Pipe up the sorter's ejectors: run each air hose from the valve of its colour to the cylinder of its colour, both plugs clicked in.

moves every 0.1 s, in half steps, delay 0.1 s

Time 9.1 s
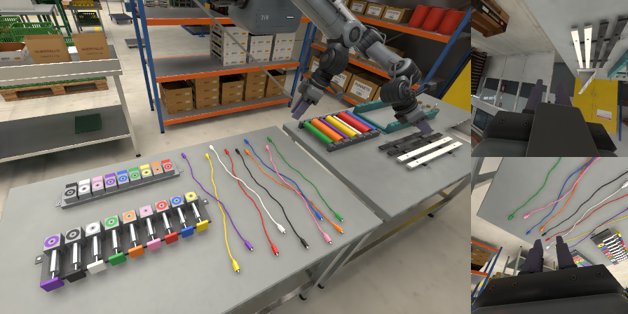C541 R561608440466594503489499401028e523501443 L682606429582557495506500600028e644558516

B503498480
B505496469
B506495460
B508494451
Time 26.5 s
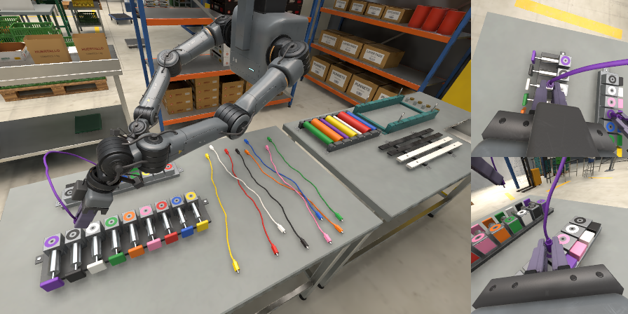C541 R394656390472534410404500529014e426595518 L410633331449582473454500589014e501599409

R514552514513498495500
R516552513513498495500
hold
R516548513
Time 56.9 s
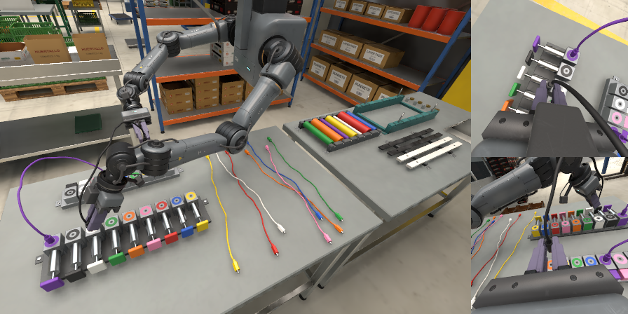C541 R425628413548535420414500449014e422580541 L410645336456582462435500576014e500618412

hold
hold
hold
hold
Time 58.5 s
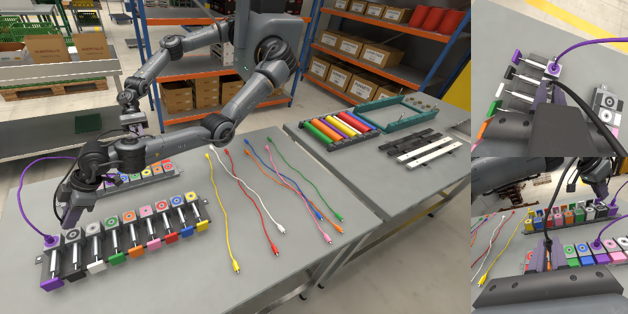C541 R418636417544534417412500453014e424584541 L393645336455582465439500579014e490609409

hold
hold
hold
L501516504
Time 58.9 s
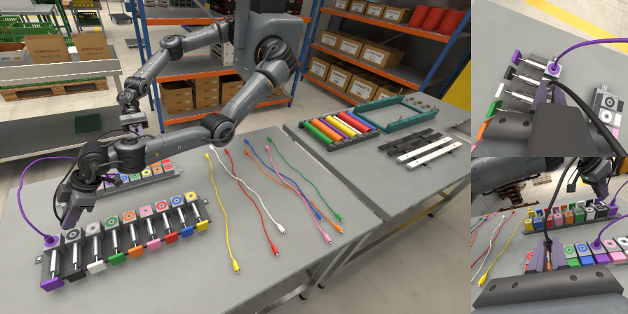C541 R418636417544535417412500453014e424584541 L393645336455582465438500579014e490609409

L501530504
L501530504
L501520502
L500514500
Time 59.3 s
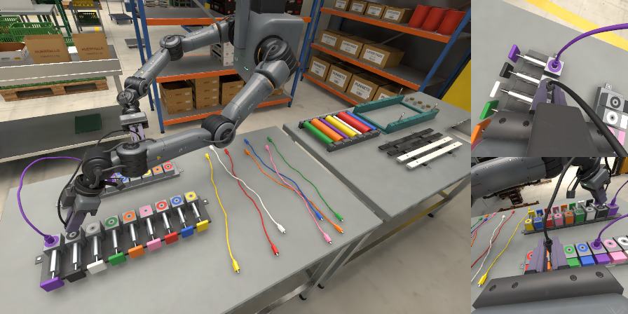C541 R418636417544535417412500453014e424584541 L394650337455582465438500579014e490611410

L500512500
L503516501501500497500
L505520502503500497500
L506518504
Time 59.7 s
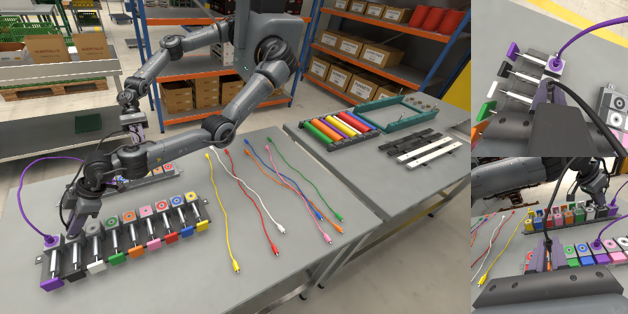C541 R418636417544534417412500453014e424584541 L394652337455582465438500579014e491611410

hold
hold
L509524507502500495500
L512534508503500492500
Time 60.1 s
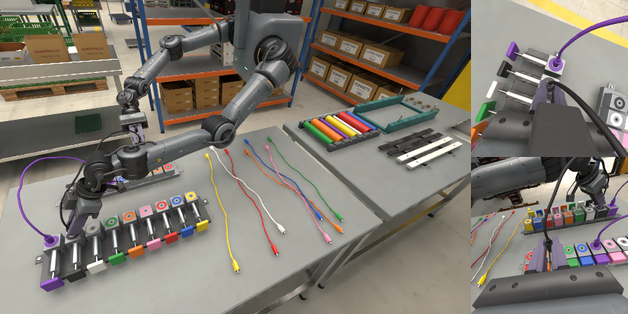C541 R418636417544534417412500453014e424584541 L394653337455582465438500579014e491611410

L514544510505500492500
L518554513507500489500
L518560514
L521564516507500489500
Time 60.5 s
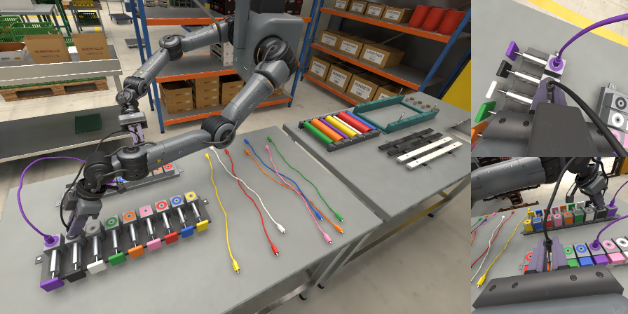C541 R417635416544534417411500453014e424584541 L394654336455582465439500579014e491612410

L521562516
hold
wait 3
L510528509504500494500
L501504504501500497500
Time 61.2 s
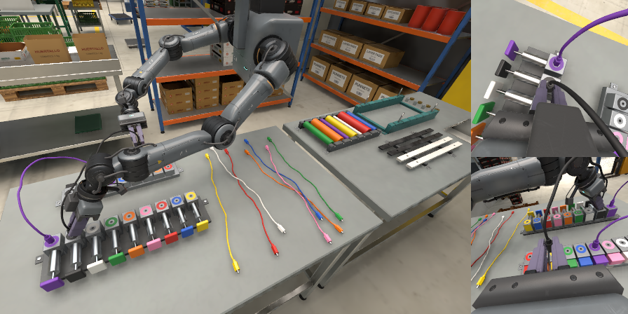C541 R417635416544534417412500453014e424584541 L394655336454582465439500579014e492613411

L498494501500500500500
L497490499
L497488499498500501500
L497488499499500503500
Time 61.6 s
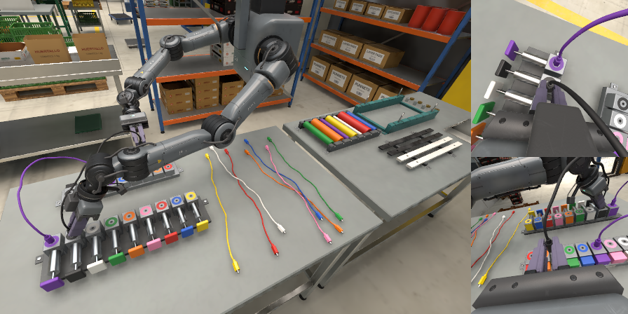C541 R418636417544534417412500453014e424584541 L394655336455582465439500579014e490611410

hold
hold
hold
L499498498500500500500
hold
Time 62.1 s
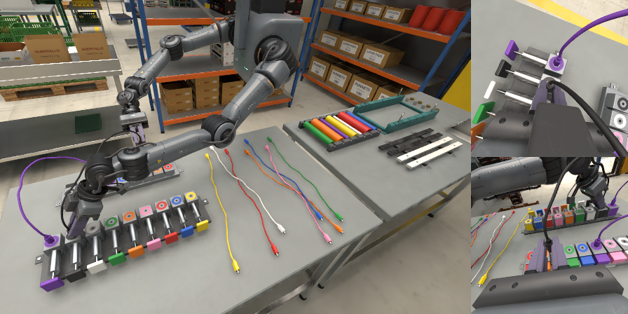C541 R418636417544535417412500453014e424584541 L394655336455582465439500579014e490611410

hold
hold
L500500500
hold
hold
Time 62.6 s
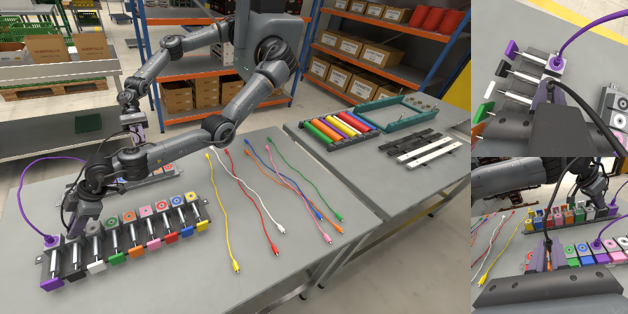C541 R418636417544535417412500453014e424584541 L394655336455582465439500579014e490611410

hold
L500500500500500500510
hold
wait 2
L503498501
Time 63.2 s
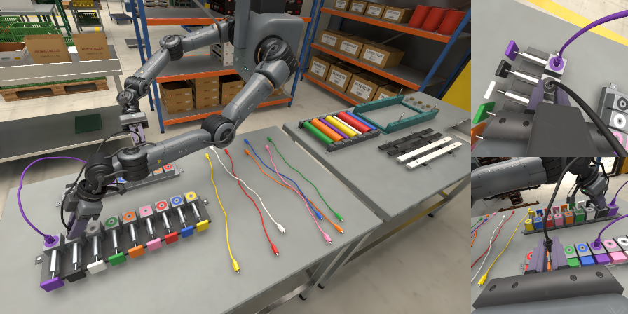C541 R418636417544534417412500453014e424584541 L393655336455582465439500579024e490611410

L507490508498500501500
L516484515
L528476524
L533468524
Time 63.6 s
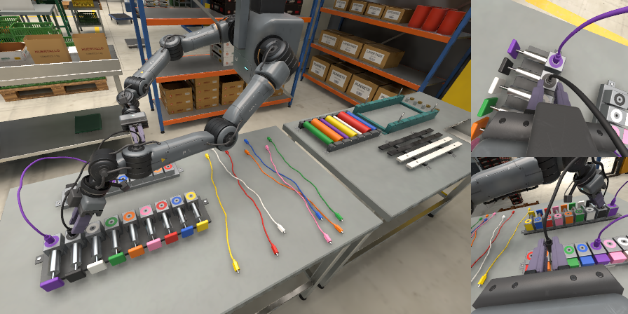C541 R418636417544535417412500453014e424584541 L396652339454581464439500579024e493615411

L521460516
L511450502
L517434489503500501500
L533432481
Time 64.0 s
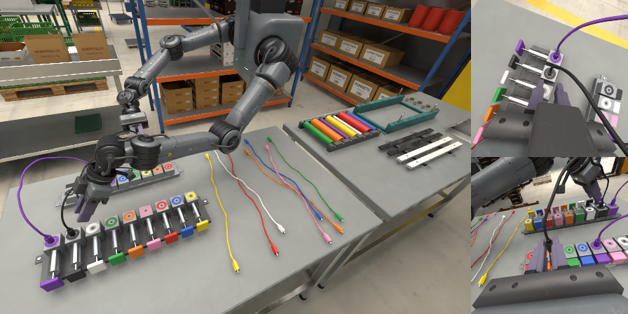C541 R418636417544535417412500453014e424584541 L400643342454581464439500579024e496619414

L550456475
L558484474
L548498480
L527500488497500499500
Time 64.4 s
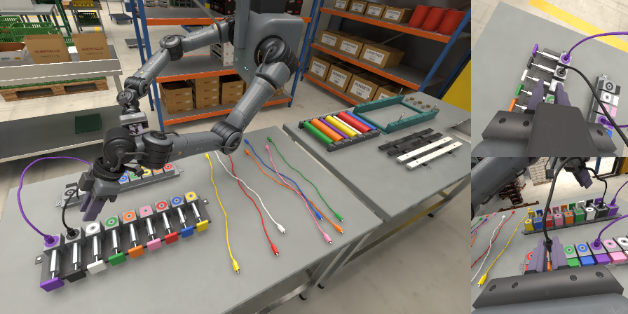C541 R418636417544534417412500453014e424584541 L411633336454581465439499579024e496620413

L511500494
L503500497500500500500
hold
hold
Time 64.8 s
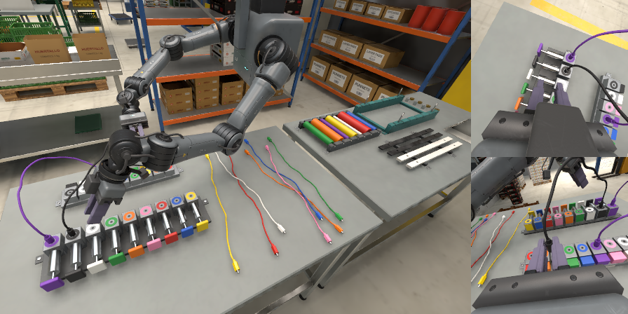C541 R418636417544534417412500453014e424584541 L415633335454581464439500579024e498621413

hold
R499500503
R497500503 B500500502
R493500505 B500500504
R492500507500502500500 B500500505
